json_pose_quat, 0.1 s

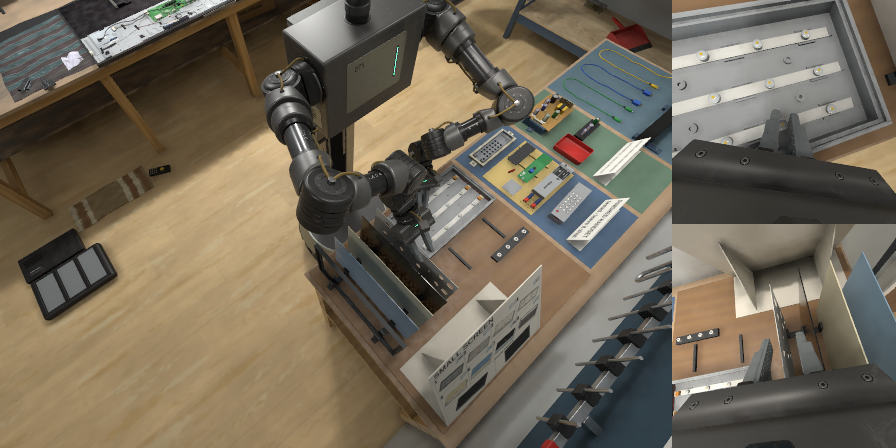R 568 -191 237, 66 0 -75, 0 -100 0, 34. L 404 29 34, 48 -25 -84, -47 -88 0, 13. Base. Camera 689 -577 1121, -36 26 -90, 64 77 -3
{"right": {"position": [0.568, -0.191, 0.237], "rotation": [0.001, -0.936, -0.001, -0.353], "gripper": 0.034}, "left": {"position": [0.404, 0.029, 0.034], "rotation": [0.066, 0.931, -0.232, 0.273], "gripper": 0.013}, "base": [0.000, 0.000, 0.000]}

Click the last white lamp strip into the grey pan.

{"right": {"position": [0.547, -0.184, 0.222], "rotation": [0.001, -0.939, -0.002, -0.345], "gripper": 0.029}, "left": {"position": [0.406, 0.033, 0.042], "rotation": [0.069, 0.929, -0.235, 0.277], "gripper": 0.028}}
